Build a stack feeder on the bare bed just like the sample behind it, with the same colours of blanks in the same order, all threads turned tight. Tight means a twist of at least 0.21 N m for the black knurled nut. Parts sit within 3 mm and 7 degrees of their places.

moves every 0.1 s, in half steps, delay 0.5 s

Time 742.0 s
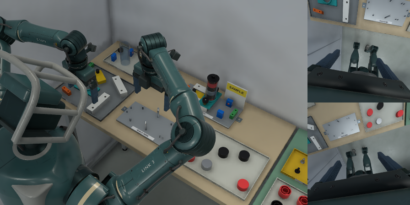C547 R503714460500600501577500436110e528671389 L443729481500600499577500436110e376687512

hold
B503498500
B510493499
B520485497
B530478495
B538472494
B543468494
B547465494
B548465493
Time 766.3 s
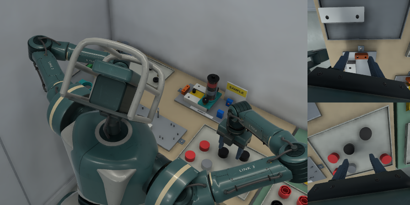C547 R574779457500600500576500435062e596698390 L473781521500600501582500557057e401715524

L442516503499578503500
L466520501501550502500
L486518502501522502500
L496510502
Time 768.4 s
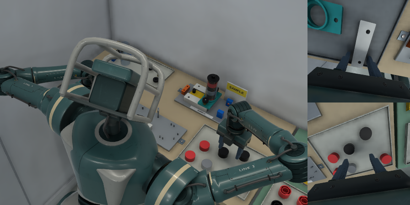C547 R574779457500600500576500435062e596698390 L442792522500600500581500442049e372729496

hold
hold
hold
hold
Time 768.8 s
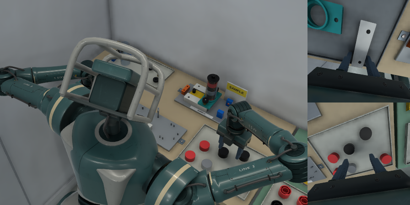C547 R574779457500600500576500435062e596698390 L442792522500600500581500442038e372729496

L500490500e502508499
L502476499500498500500
L511462500500490500500
L524454496500478500500
L553450493500458500500
L582450489502440499500
L607454485501430497500
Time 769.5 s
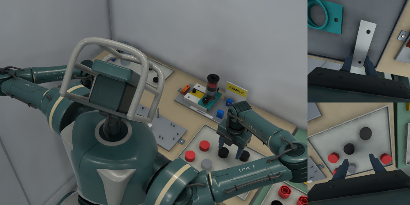C547 R574779457500600500576500435062e596698390 L442792522500600500581500442032e372730496

L619460482501426497500
L622464481499424498500e619428591
L626470479501424497500e628426576
L627474481501424497500
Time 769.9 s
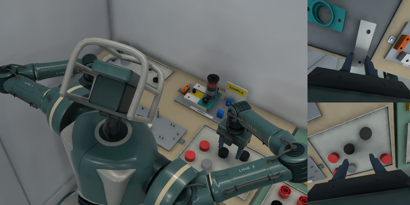C547 R574779457500600500576500435062e596698390 L447783521500600500590500456032e375728501

L622482481501426497500
L614488482500428496500
L598498485500434496500
L578508489499440498500e584480508
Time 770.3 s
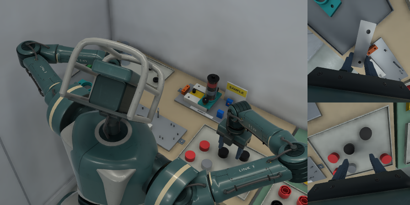C547 R574779457500600500576500435062e596698390 L470774517499600500600501505032e396715521

L558518493499450498500
L532520497501470497500
L511520500502488499500
L501512502
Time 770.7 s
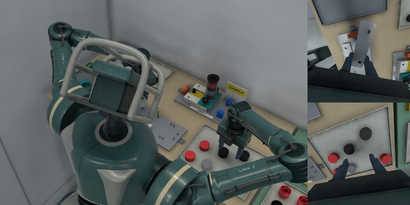C547 R574779457500600500576500435062e596698390 L495770513499600500584501555032e423704530

L500506500500500500500
hold
hold
hold
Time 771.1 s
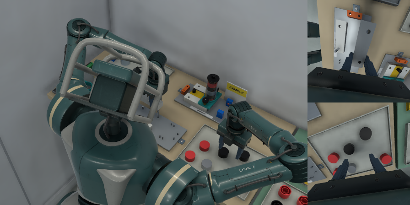C547 R574779457500600500576500435062e596698390 L507773511500600500560500580032e437702531

hold
L501500502
hold
L500500500
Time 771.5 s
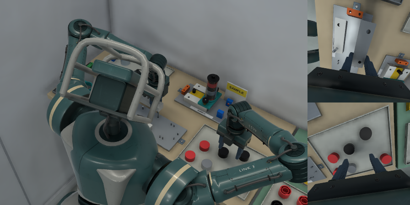C547 R574779457500600500576500435062e596698390 L508775511500600500559500581032e438702532

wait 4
L501502497
L501504497
L501506497
L499508498
L499510498
L500512500
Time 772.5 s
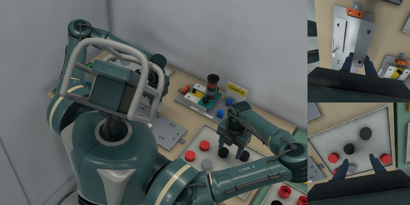C547 R574779457500600500576500435062e596698390 L508775511500600500559500581032e438703532

L500512500
L500512500
L500510500
L500510500
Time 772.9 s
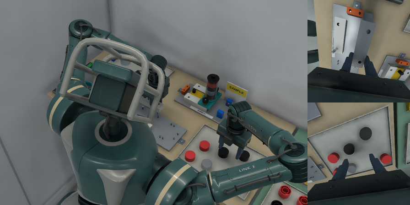C547 R574779457500600500576500435062e596698390 L508777510500600500559500581032e438703532

L498512501
L497512499
L499510498
L499510498
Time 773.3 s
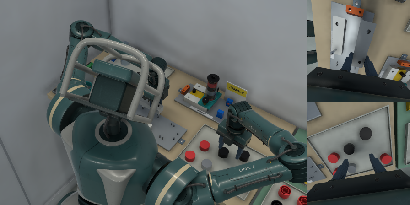C547 R574779457500600500576500435062e596698390 L508779511500600500559500581032e439704532

L499512498
L499512498
L499512498
L499510498
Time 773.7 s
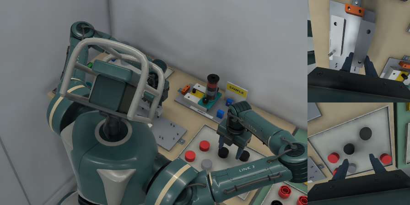C547 R574779457500600500576500435062e596698390 L508781511500600500559500581032e439705532

L499510498
L499512498
L497512499
L497512499
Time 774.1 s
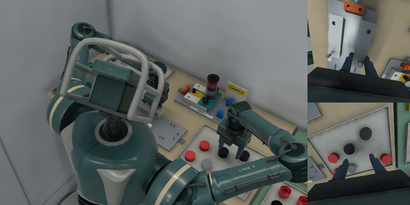C547 R574779458500600500576500435062e596698390 L508784511500600500559500581032e440707533

L499510498
L499512498
L499512498
L499510498
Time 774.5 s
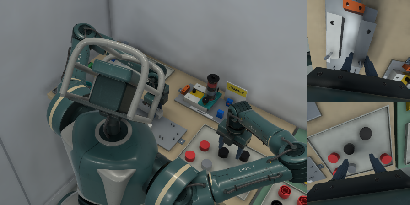C547 R574779457500600500576500435062e596698390 L508786511500600500559500581032e440708533

L499510498
L499508498
hold
hold
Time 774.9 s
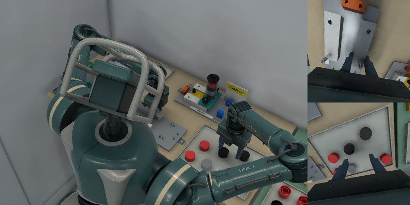C547 R574779457500600500576500435062e596698390 L508789511500600500559500581032e441709533

L500500500
hold
hold
hold
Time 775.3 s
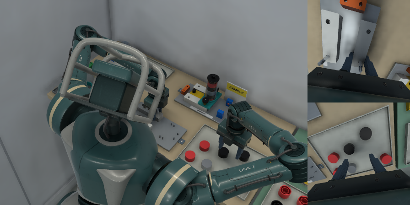C547 R574779457500600500576500435062e596698390 L508791511500600500559500581032e441710533

L500500500500500500510
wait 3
L500496500
L499484498
L497472499
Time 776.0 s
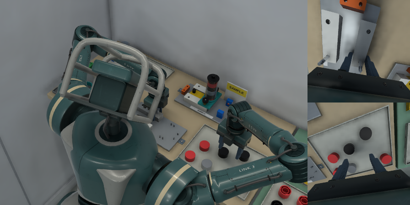C547 R574779457500600500576500435062e596698390 L508791511500600500559500581041e441710533

L497462503500498500500
L490458513500490500500
L469462530500474500500
L448470550500458500500
L425478573500448500500
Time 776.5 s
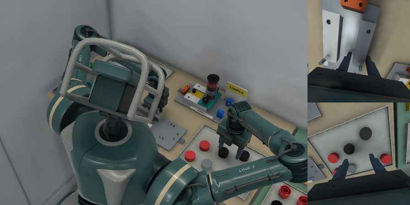C547 R574779457500600500576500435062e596698390 L508789510500600500559500581042e441709533

L411482588501444502497e396506481
L405486593501444502500e396514475
L403488593501446502500e410518471
L404492595501448502500e415524469
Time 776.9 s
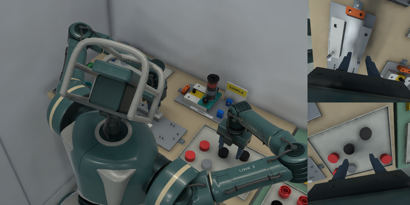C547 R574779457500600500576500435062e596698390 L505781513500600500552500585042e435707533

L404494595501448502500e428526470
L403496593501450502500e442520470
L402498596501450502500
L404500595503450501500
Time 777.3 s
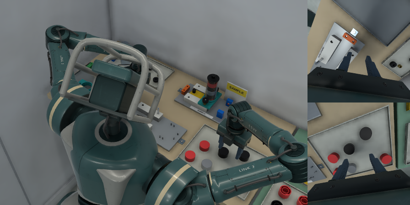C547 R574779457500600500576500435062e596698390 L488777530500600500516500599042e414708529

L404504595503448501500
L403508593501446502500
L406508590501448502500
L412512585503448501500
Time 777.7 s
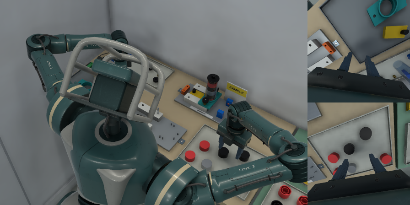C547 R574779457500600500576500435062e596698390 L466776552500600499475501597039e397714521

L425516575503452501500
L443520559503456501500e518494512
L462520542503466501500e518492512
L479520526503480501500
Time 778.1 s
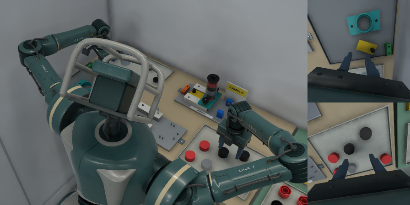C547 R574779457500600500576500435062e596698390 L449776569500600499445501583039e393717519

L489518511
L499510503
hold
L503500501500500500500
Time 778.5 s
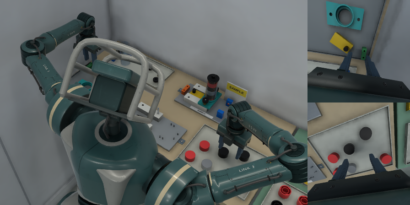C547 R574779457500600500576500435062e596698390 L433780585500600499419501559039e395717521

hold
hold
hold
L500508500500500500497
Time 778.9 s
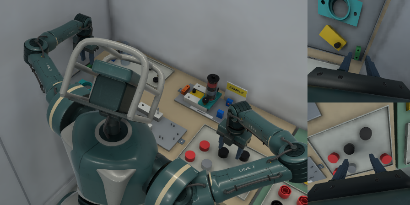C547 R574779457500600500576500435062e596698390 L430783588500600500414500551039e397716522

L503518501
L504528500
L506532499
L504528500
L501518502
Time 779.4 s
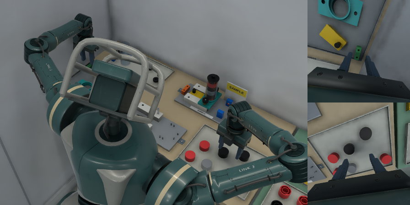C547 R574779457500600500576500435062e596698390 L430783588500600500414500551039e397716522

L500508500502498499496
hold
L500500500500500500500
L498500501500500500477
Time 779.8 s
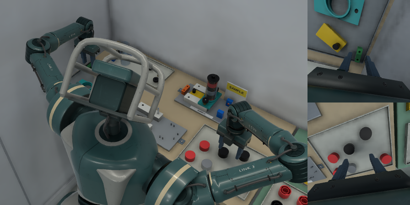C547 R574779457500600500576500435062e596698390 L431788588500600500414500551039e399717523

hold
L500500500
hold
hold
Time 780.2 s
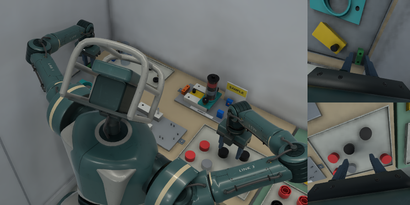C547 R574779457500600500576500435062e596698390 L431791588500600500414500550032e399718523

L500500500500500500493
hold
hold
L500486500
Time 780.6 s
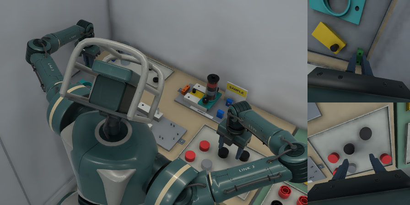C547 R574779457500600500576500435062e596698390 L431791588500600500414500550015e399718523

L502470499
L511452489
L523444477
L547442452500502500500
L568448430498504501500
L583458415
L589468408499502498500
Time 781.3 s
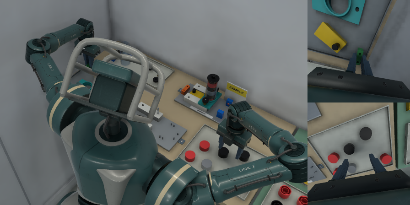C547 R574779457500600500576500435062e596698390 L431788588500600500414500551015e398717523

L592476404499502498500
L593480402
L595486401497504499500e527482517
L595490401e537472521
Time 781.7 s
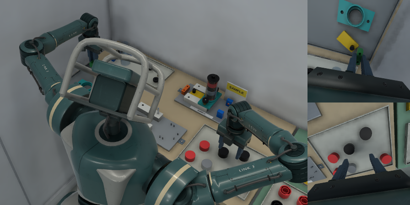C547 R574779457500600500576500435062e596698390 L440776579500600501414500552015e394716520

L595492401
L595494401499502498500
L595498401
L595502401499504498500
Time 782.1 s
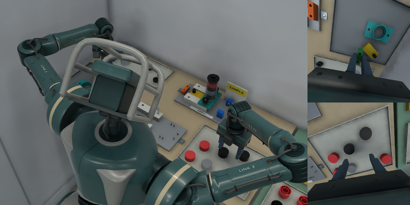C547 R574779457500600500576500435062e596698390 L460770557500600501415499553015e396715521

L593504402e594466527
L594506399497504499500e607464522
L595508401e615468516
L595512401e623478509
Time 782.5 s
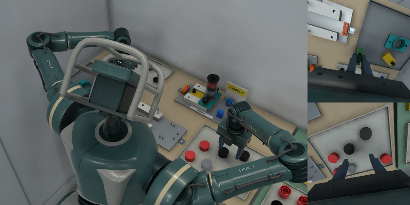C547 R574779457500600500576500435062e596698390 L477769539499600501416499554015e403710525

L593518402499502498500e628484500
L593524402499504498500
L585530409
L576534422499502498500
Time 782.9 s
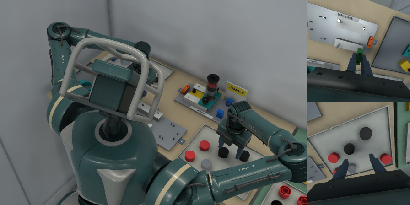C547 R574779457500600500576500435062e596698390 L496769519499600501417499556015e423703530

L557540441499502498500
L539544459499502498500
L519538479
L508526492
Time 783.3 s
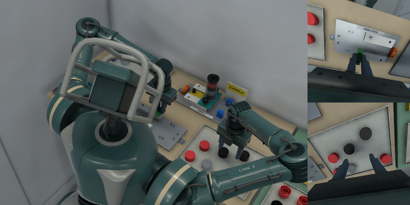C547 R574779457500600500576500435062e596698390 L514773498499600500418499558015e449700530

L502514499
L501506502
hold
L500502500
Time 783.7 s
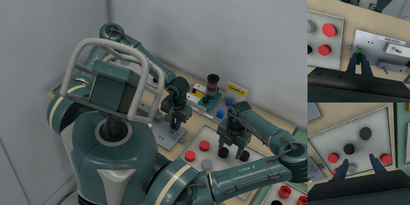C547 R574779457500600500576500435062e596698390 L526781485499600500419499559015e468703526

hold
hold
hold
hold
